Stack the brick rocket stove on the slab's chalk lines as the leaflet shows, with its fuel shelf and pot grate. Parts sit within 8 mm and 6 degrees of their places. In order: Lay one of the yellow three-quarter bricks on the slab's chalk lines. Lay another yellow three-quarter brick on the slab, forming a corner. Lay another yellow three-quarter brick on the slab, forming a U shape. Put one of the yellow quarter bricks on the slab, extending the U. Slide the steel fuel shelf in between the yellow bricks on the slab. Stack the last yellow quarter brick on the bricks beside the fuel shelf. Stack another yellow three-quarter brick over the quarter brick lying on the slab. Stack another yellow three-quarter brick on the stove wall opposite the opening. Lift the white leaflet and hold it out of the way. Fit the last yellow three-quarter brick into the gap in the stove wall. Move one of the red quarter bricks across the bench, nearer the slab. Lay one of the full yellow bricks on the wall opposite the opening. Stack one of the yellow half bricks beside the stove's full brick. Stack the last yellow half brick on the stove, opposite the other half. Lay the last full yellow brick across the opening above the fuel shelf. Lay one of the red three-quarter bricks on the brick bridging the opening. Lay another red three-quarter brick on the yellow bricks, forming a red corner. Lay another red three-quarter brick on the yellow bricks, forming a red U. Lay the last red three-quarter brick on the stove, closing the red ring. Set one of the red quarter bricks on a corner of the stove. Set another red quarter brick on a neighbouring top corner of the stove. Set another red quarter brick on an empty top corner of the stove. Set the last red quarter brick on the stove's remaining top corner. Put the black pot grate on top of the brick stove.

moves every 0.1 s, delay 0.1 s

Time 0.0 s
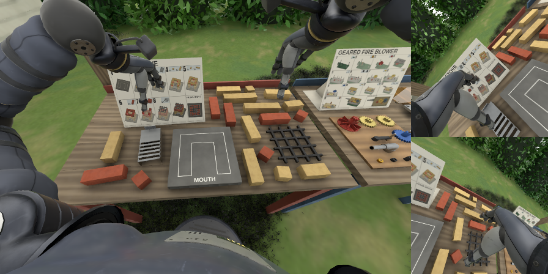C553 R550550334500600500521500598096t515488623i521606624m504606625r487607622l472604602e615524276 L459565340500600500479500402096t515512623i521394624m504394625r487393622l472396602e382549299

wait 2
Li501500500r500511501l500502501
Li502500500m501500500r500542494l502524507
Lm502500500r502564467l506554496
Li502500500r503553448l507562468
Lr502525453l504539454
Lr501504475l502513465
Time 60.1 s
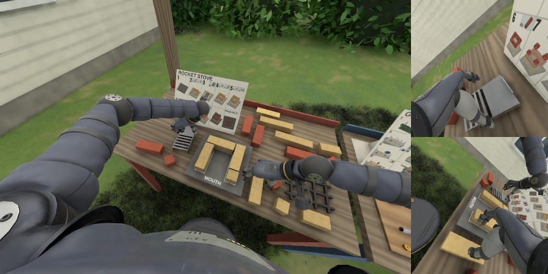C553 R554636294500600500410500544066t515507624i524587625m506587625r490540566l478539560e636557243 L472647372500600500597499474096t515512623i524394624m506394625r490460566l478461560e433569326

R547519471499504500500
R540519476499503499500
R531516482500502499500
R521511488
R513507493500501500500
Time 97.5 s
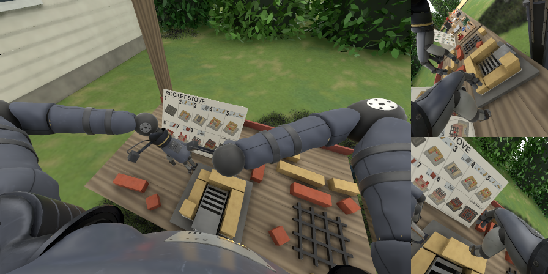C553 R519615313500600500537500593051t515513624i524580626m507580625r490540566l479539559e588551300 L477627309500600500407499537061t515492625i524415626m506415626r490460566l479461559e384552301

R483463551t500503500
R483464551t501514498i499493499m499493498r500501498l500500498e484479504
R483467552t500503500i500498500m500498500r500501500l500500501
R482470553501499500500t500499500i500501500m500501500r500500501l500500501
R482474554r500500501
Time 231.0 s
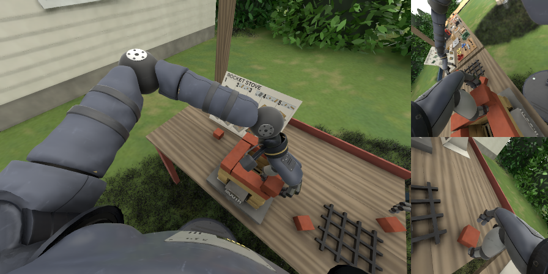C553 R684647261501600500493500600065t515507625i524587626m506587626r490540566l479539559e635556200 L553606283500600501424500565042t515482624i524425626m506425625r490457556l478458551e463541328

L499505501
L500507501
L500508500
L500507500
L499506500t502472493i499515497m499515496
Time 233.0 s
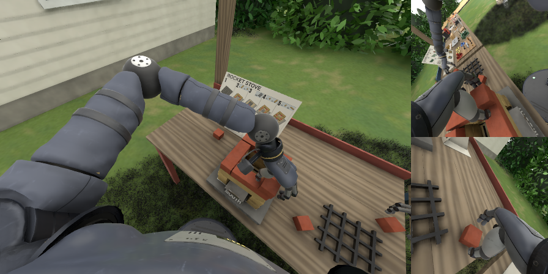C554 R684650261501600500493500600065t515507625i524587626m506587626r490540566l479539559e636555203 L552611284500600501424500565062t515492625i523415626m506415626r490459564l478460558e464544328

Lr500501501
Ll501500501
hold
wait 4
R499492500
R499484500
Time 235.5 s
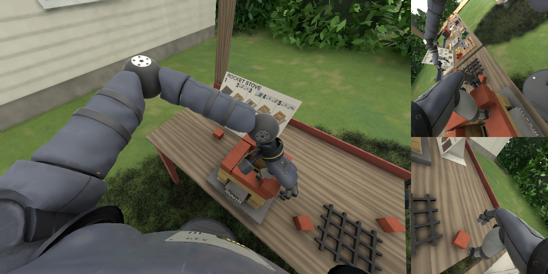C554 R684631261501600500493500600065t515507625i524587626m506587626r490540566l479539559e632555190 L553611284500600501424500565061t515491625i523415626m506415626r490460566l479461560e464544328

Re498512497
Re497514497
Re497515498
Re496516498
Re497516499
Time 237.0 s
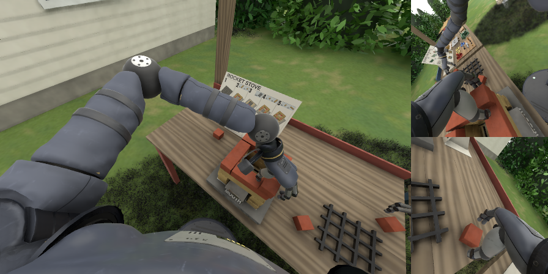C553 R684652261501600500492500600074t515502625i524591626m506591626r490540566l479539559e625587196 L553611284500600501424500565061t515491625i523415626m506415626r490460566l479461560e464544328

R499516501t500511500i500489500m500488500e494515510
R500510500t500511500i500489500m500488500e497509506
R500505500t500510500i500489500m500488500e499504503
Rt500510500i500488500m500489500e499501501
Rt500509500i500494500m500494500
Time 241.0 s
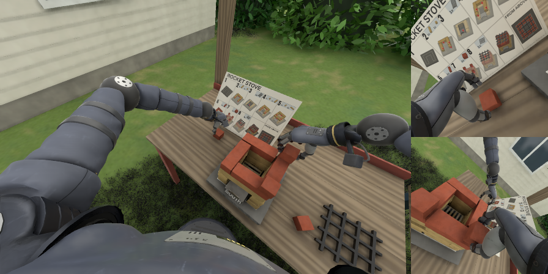C554 R577607313501600500424500565042t515517624i523573625m507574626r490543556l478542551e638542233 L520648377500600500433500426066t515494625i523413626m506413626r490460566l479461560e442557329

hold
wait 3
R501499500
hold
hold
hold
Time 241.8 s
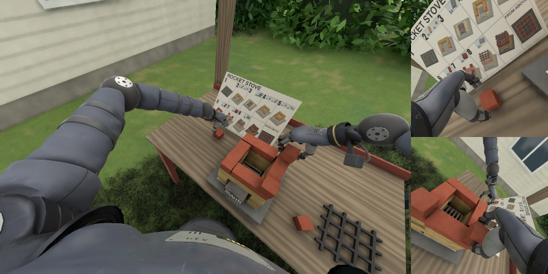C554 R577607313501600501424500565042t515517624i523573625m507574626r490543556l478542551e638542233 L520648377500600500433500426066t515494625i523413626m506413626r490460566l479461560e442557329

R499502499t505539488 L500506499
R498505499 L500512499
R499508499 L500517500
R500509500 L500519501t500497500i500502500m500504500
R500507500 L499518500t500489500i500510500m500512500
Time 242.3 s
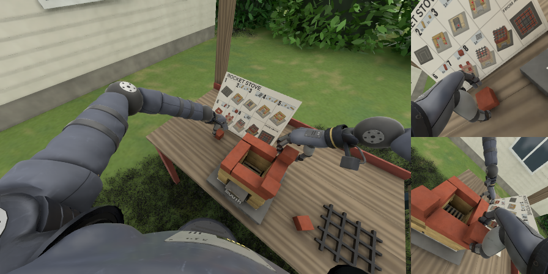C554 R577610313501600501424500565042t516517624i523574625m507573626r490543556l478542551e638542234 L520654377500600500433500426066t515494625i523413626m506413626r490460566l479461560e443560329

R499506500t502529493i499485497m499486496 L500514499e506507499
Rt500510499i500495499m500495499 L500508499t500490500i500510500m500513500e506503500
R500501499t500499500i500501500m500501500 L500504500t500490499i500507499m500503499e503502500
Rt500498500i500502500m500502500 Lt500503499i500506499m500500499e501502500
R500501500t500498500i499504500m500503500 Lt500493499m500506498l500500499
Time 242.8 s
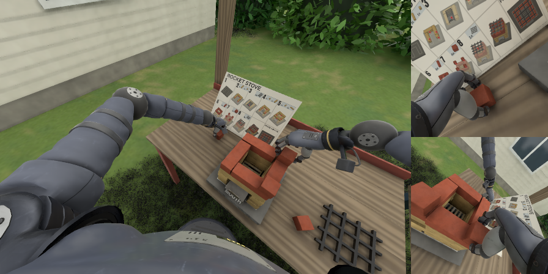C553 R577612313501600501424500565045t516515625i524575626m507574626r490543556l478542551e638543235 L521659377500600500433500426045t515484625i524424626m506424626r490460566l479461560e446564329

Rt500497500i500504500m500504500 Lt502476495i499513498m500515496r500499498l500500498
Rt500491500i500510500m500510500r500498504l500498504 Lt504458487i498519495m499521493r500500497l500500497
Rt500494500i500508500r500499503l500499503 Lt504455483i498521494m499521492r500500497
Ri500505500r500498507l501498506 Lt504454483i498522494m499523492r500500497l501500497
R500498500t499501500r500500504l501500503 L500499500t504455483i498523494r500500497
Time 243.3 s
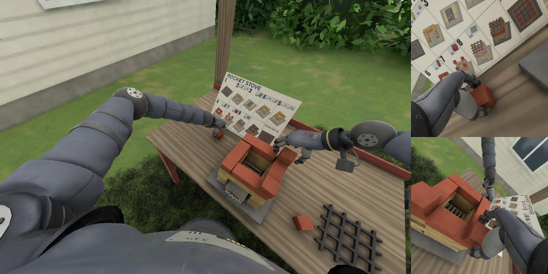C553 R577612313501600501424500565063t516507625i523585626m507585626r490542559l478540554e638543235 L520659377500600500433500426041t515483624i523426625m506426625r490460563l479461557e446565329

R500492500r500500504l500500503 L500494500r500500497l501499498
R500485499r500500502l500500502 L500486500t504456484r500500497l500500498
R503477497500502500500r500500502 L501471499500500500500t504459485i498521494m499522492l500500498
R508472493500504500500t500498500i500502500m500502500 L504459495t504461487i498520495m499521493r500499497l500500498
R517473485500508500500r500500502l501500501 L508450489t503463488i498519495m499519493l500499498e493467503
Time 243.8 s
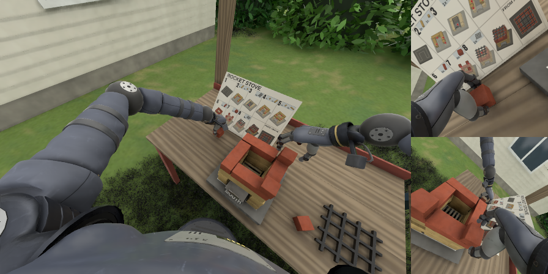C554 R578604312501600501425500567062t515508625i523585626m507586626r490541564l478540558e638542232 L521651376499600500433500426042t515483624i524426625m506426625r491460559l479460553e444560329

R525480477500513500500 L512446482t503465489i498518496m500518494
R532496469499517500500r500499501 L519445474t503466490i498517496r499499499l500499499
R534514463499520500500l500499501 L523447469500499500500l500499499e503465498
R529531460500520500500 L525450466t503467490m499517494r499499499e509465497
R521543460500519499500 L527453463499499500500
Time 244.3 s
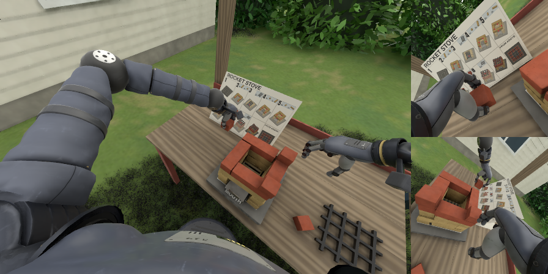C554 R593602297501600500448500586066t515506625i523587626m507587626r490540566l479539559e637553206 L530622364500600500433500425042t516483625i524426625m507426625r490459557l478459551e441542329

R514551461499518499500 L528462460r500498499
R509554462500517500500e478504456 L528472461500499501500t503464489i498518496m499518494
R505555462500516500500e482492466 L526483464t503462488i498519495m499519493
R502554461500516499500e488484476 L523491469
R500547465500513499500e491490485 L517499478
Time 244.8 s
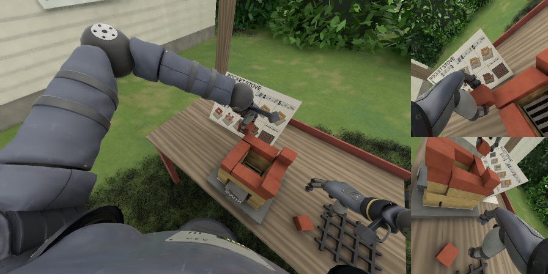C553 R599631275501600500480501598066t515506625i523587626m507587626r490540566l478539560e626559180 L545606343499600500434499424042t516483624i523426625m505426625r490457556l478458551e451530327

R497538471500510499500e492500488 L511502486499499499500
R497527480500508499500e494504491 L504502494
R497516488500505500500 L500500499500500500500
R499507495 L500500500
R500502499
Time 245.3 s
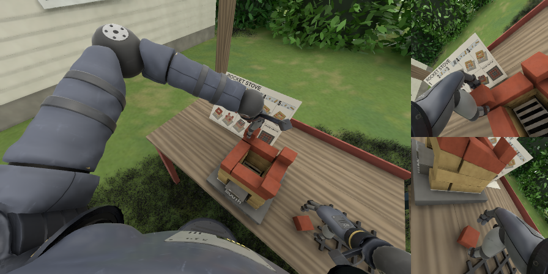C554 R598648263501600499495501600066t515506625i523587626m507587626r490540566l478539560e622558174 L549606338499600500435499424042t516483624i523426625m505426625r490457556l478458551e457530327

hold
hold
R501505500e508494510 L499502499500502500500
R502512500e516490522 L498504499500503500500
R501517500e522487534 L499507500t502462487
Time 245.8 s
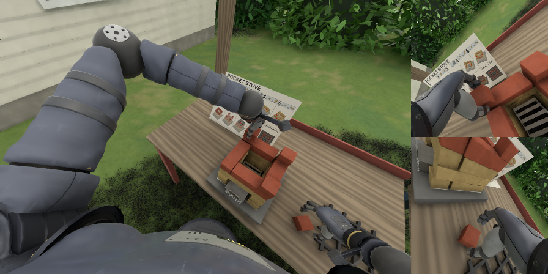C553 R599650263501600500495501600066t515506625i523587626m507587626r490540566l478539560e623557175 L549607337499600500434499425042t516483624i523426625m505426625r490457556l478458551e457530327

R500519500t500503500i500497500m499496500e523488541 L500509500
R499518500t500511500i500489500m499488500e518493536 L500508500
R499514501t500511500i500489500m500488500e512499528 L500506500t501471492i499515496m500515495
R499508500t500511500i500488500m500487500e507500518 L499503499t500490499i500505499m500505499
Rt500510500i500495500m500494500e504498508 L499501499t500501500i500499500m500499500
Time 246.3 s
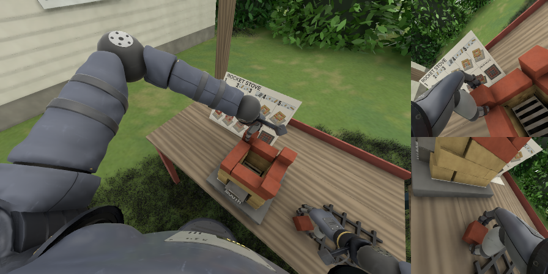C554 R598659263501600499495501600047t515515625i523577626m506577626r490540566l478539560e633552193 L549611337499600500433499426042t515483624i523426625m505426625r490457556l478458551e457532327

R500501499t501507499i500497499m500496498l501500499 Lt500502500i500498500m500498500
Rt502525494i499490497m500489495r500500498l501501498 Lt501502500i500496500m500497500
Rt504539486i498481495m499481492r500500497l501500497 Lt500503500i500496500m500496500
Rt504542484i498478494m499479492l501500497 Lt500509499i500490500m500490500r500502504l500502504
Rt504543484i498476494m499476492r500500497l501500497 Lt500506500i500493500m500492500l500501503
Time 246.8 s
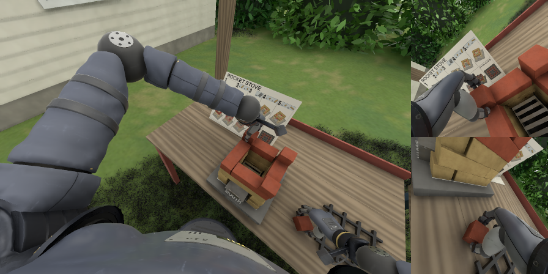C553 R598659263501600499495501600042t515518624i523575625m506575625r490540564l479539557e634552195 L548611337499600500433499426051t515487625i523421625m506422626r490457556l478458551e457533327

Rr500500497 Lt500503500m501495500r500502507l501502506
R500499500l500500498 L500499500r500500504
R500494500t504543483r500500497l500500498 L500494500r500500504l500500503
R500486501e498492492 L499487500t500499500r500500502l500500502
R500473503t504541485i498478494m499479492r500501497l500501498e496483489 L493479500r500500502l500500502e498493498
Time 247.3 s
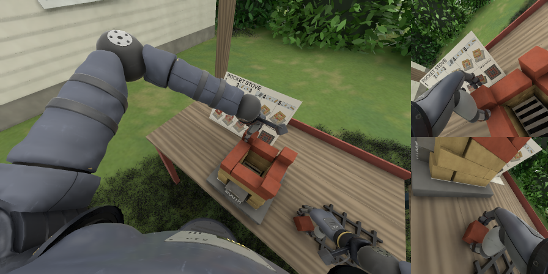C554 R598657263501600499495501600041t515518624i524574625m506574625r490540560l479539554e633552194 L548610337499600500433499426062t515492624i523415625m506415626r490459563l478460557e457532327

R500463507500501500500t503539486i498479495e494477487 L486474502r500500502e482483497
R501456515500502499500t503539487m499480493r500501498l500501498 L475475505e473480496
R503451527500503499500t503538487i498480495r500501498l500501499 L465479507r500501501e464483496
R504452537500504500500t503537488l500501499 L455495508e456495497
R503453544500505500500 L450510510e451505497
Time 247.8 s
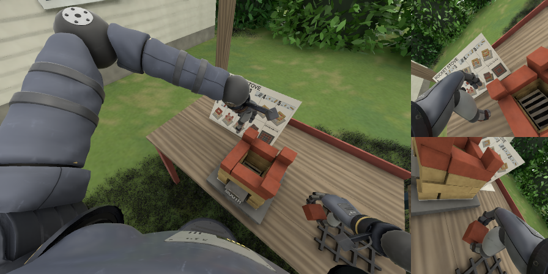C553 R600635272501600499499501600042t515518624i524574625m506574625r490541557l478541551e631541190 L536598340499600500433500426061t515492624i523415625m506415626r490459566l478461559e445524326

R499453546500506500500t503536489i498481496m500481494r500502499l500501499 L449523510e452512496
R496451545501506500500 L449532510e455519495
R493449542501506500500t503535489 L450538509e457523494
R490449540500507501500 L452540509e460525492
R486452539500508501500t503534490i498482496m499482494 L454541508e464526490
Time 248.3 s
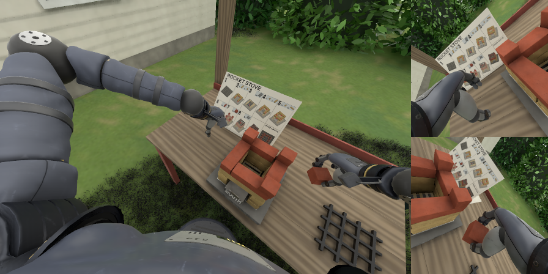C554 R599611293501600499508501600042t515518624i523574626m507574626r490543556l478542550e635546200 L511611345499600500433499426061t515492624i523415625m506415626r490460566l478461559e419531323

R481457539500510500500 L456541508500501500500e467523488
R473467539500511499500 L462536507
R464477538500512499500 L470529506e477521489
R455488534500514500500 L479520504e483519491
R447496528500515500500e473508586 L487512502e489513494
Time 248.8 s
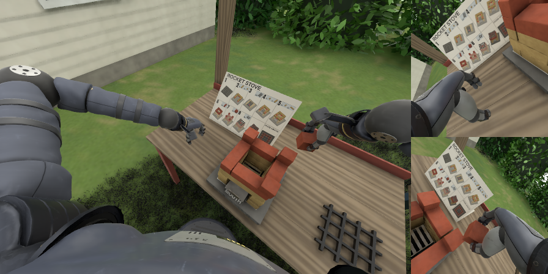C554 R583590317500600499530501595042t515518624i523575626m507574626r490543556l478542550e638556237 L487633349499600499432499426061t515492624i523415625m506415626r490460566l478461559e403544317

R441502517500515499500e463505582 L494505501
R438506507501514499500t503535489i499481495e457495573 L498501500
R438511497501512500500e455481562
R440516489500511500500e453473554
R443521481500510500500e448472547
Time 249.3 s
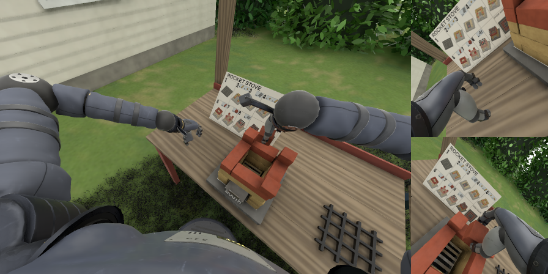C554 R551593322501600499554500584042t515518624i524574626m507574626r490543556l478542550e618554279 L485635349499600500432499426061t515492624i523415625m506415626r490460566l478461559e400547315

R448523477500508501500e445473539
R457522476500506501500e449473529
R466518479500505501500e453474521
R477512484e466482513
R486506489499502501500e479487507
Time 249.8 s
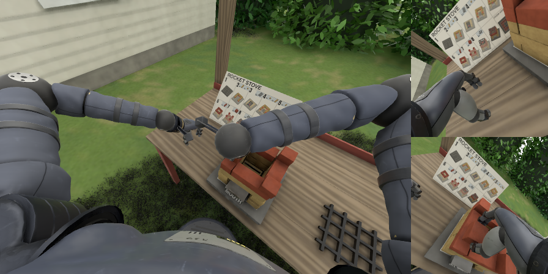C554 R527605311501600499564500577042t515518624i524574626m507574626r490543556l478542550e590539298 L485635349499600500432499426061t515492624i523415625m506415626r490460566l478461559e400548315

R494503494e488492502
hold
R501499500500500500500
hold
hold
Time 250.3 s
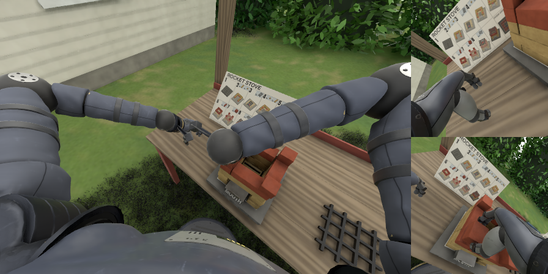C554 R524606309500600499565501576042t515518624i524574626m507574626r490543556l478542550e583535300 L485635349499600500432499426061t515492624i523415625m506415626r490460566l478461559e400547315

R500502499
R500504499
R500507500
R500508500
R500507500
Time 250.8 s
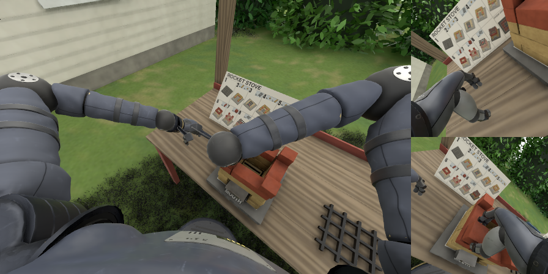C554 R524609309500600499565501576042t515518624i524574626m507574626r490543556l478542550e583537301 L485635349499600500432499426061t515492624i523415625m506415626r490460566l478461559e400547315

R500506500t502528493i498486497m499486496
R500504500t501510499i499495499m500495499
Rt500499500i500501500m500501500
R500501499t500498500i500502500m500502500
Rt500497500i500503500m500503500
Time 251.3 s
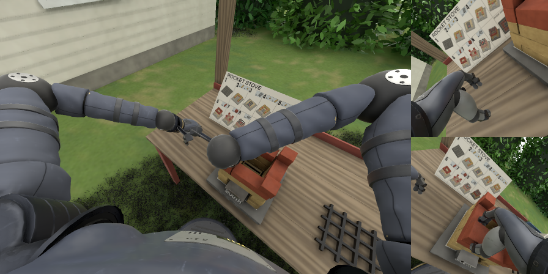C553 R524611309500600499565500576045t515515625i524576626m507576626r490543556l478542550e583539301 L485635349499600500432499426061t515492624i523415625m506415626r490460566l478461559e400547316

Rt500497500i500504500m500504500
Rt500490500i500510500m500510500r500498504l501498504
Rt500493500i500508500m500508500l500499503
Rt500496500i500505500r500498507l501498506
R500498500m500501500l500499503
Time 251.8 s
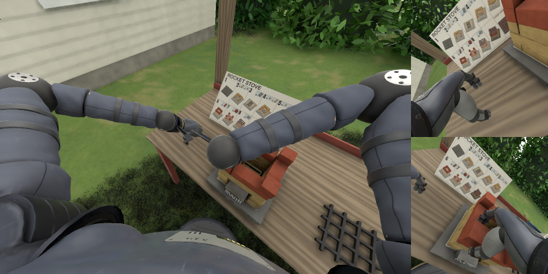C553 R524611308500600499565501576063t515507625i524585626m507585626r490541559l478540553e583539301 L485635349499600500432499426061t515492624i523415625m506415626r490460566l478461559e400547315

R500493500t500501500r500500503l501498503
R501486501r500500502l501499503
R503480502500499500500t500501500r500500502l500500502
R507475505500498500500t500495500i500505500m499505500l500500502e511479492
R518474510500496500500t500493500i500507500m499507500r500500502e521466483
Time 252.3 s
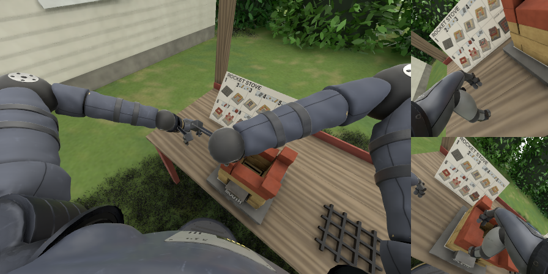C554 R525604309500600499564501577063t515508625i524586626m507586626r490541564l479539558e585536300 L485635349499600500432499426061t515492624i523415625m506415626r490460566l478461559e400547315

R529477515500494500500l500500501e534469475
R542484519500491500500e550486467
R553491521500487500500e562501458
R560494518500484500500e568512447
R564495512500482500500e565516435
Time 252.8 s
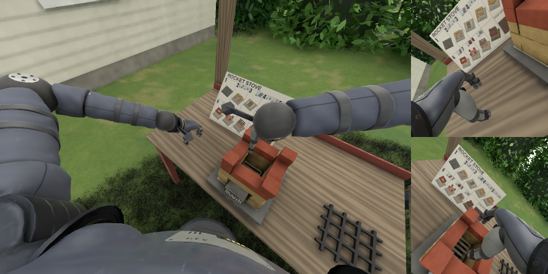C554 R547595319501600499549501587076t515501625i524592626m506592626r490541566l478539559e607526284 L485635349499600500432499426061t515492624i523415625m506415626r490460566l478461559e400548315

R565496506500481500500e558517425
R564497500500480500500e547520420
R563501494501479500500e535526419
R562508489501479499500e524529422
R559517484500479499500
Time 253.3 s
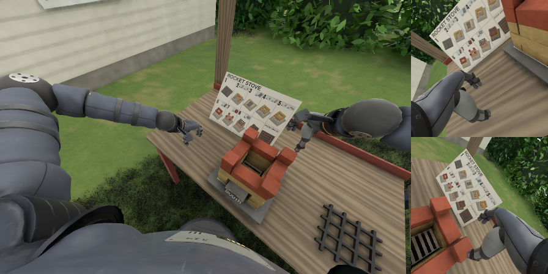C553 R582595320500600499514501599076t515501625i524592626m506592626r490541566l478539559e635537244 L485635349499600500432499426061t515492624i523415625m506415626r490460566l478461559e400548316

R555524479500479500500
R551530475500480500500
R547534471500480499500
R544536467500480499500
R541536463500481499500
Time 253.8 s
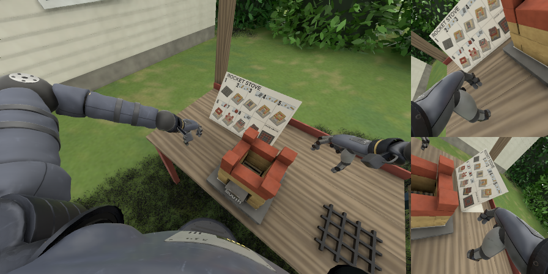C553 R610610306501600499476501597076t515501625i524592626m506592626r490541566l478539559e638551209 L485635349499600500432499426061t515492624i523415625m506415626r490460566l478461559e400548316

R538535460500481500500e489515467
R535535457500481500500e489515470
R530535455501482499500e490509476
R527535451500482499500e490507478
R523532449500483500500e488511477
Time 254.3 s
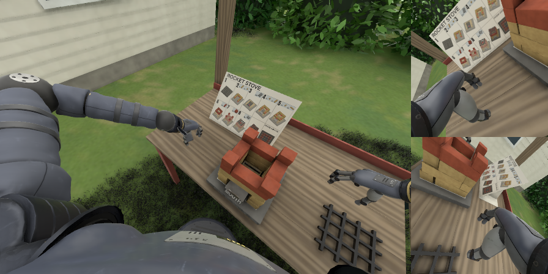C553 R630630282501600500445501583076t515501625i524592626m506592626r490541566l478539559e632558191 L485635349499600500432499426061t515492624i523415625m506415626r490460566l478461559e400548316

R518531448500484500500
R513531448500486499500
R509531452500489499500
R505530461499492500500
R502526472499494500500
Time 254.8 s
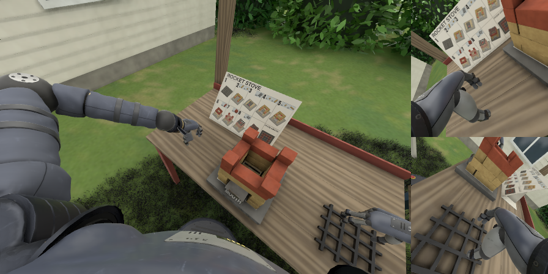C553 R637646257501600501427500568076t515501625i524592626m506592626r490541566l478539559e625563180 L485635349499600500432499426061t515492624i523415625m506415626r490460566l478461559e400548316

R501520485e497508498
R500514494500499499500
R500507498
R500502499
hold
